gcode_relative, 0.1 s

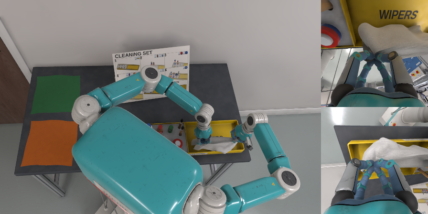R 481 -253 928, -9 11 -99, 7 99 10, 0, tips 0 -9 120, 6 0 118, 0 4 118, -7 0 119. L 366 -128 927, -10 -26 -96, 99 -6 -8, 3, tips 0 9 120, 10 0 120, 0 -8 120, -5 0 118. Base. Camera -219 -175 2167, 43 23 -87, 59 -80 8

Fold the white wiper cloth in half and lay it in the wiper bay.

T1 G91 G1 X4.1 Y3.4 Z-3.8 A0.2 B-0.4 C0.0 S0.0
T2 G91 G1 X4.6 Y3.9 Z-4.9 A0.2 B-0.9 C0.0 S0.0
